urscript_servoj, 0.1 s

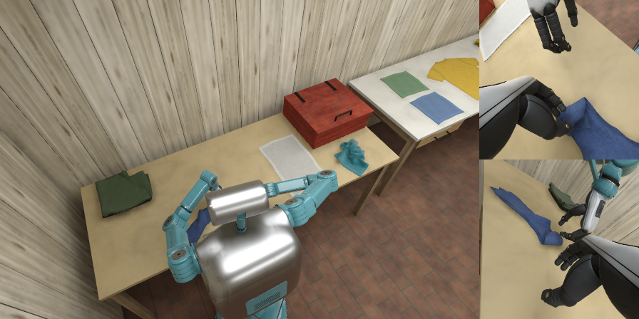R joints 54 67 -82 136 33 -43 42, 353 -153 877, 0 12 -99, 75 66 8, 50, tips 15 14 124, 21 79 126, 4 80 126. L joints 61 2 -62 79 51 -94 -19, 453 -13 880, -5 45 -89, -15 88 45, 20, tips 15 -30 125, 21 -64 125, 4 -65 125. Torso joints 319. Base. Camera -370 174 2299, 57 -24 -78, -43 -90 -4
servoj([0.9399, 1.1612, -1.4237, 2.3681, 0.5804, -0.7537, 0.7352]) # right
rq_move(121) # right
set_thumb([0.015, 0.014, 0.124]) # right
set_index([0.021, 0.079, 0.126]) # right
set_middle([0.004, 0.080, 0.126]) # right
servoj([1.0680, 0.0390, -1.0873, 1.3722, 0.8902, -1.6379, -0.3232]) # left
rq_move(202) # left
set_thumb([0.015, -0.030, 0.125]) # left
set_index([0.021, -0.064, 0.125]) # left
set_middle([0.004, -0.065, 0.125]) # left
set_torso([0.319])
set_base([0.000, 0.000, 0.0000])

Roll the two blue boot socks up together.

servoj([0.9397, 1.1618, -1.4238, 2.3677, 0.5810, -0.7519, 0.7347]) # right
rq_move(122) # right
servoj([1.1345, -0.0409, -1.1795, 1.2373, 0.9153, -1.6525, -0.3445]) # left
rq_move(201) # left
set_thumb([0.015, -0.029, 0.125]) # left
set_index([0.021, -0.065, 0.125]) # left
set_base([0.000, 0.000, 0.0001])
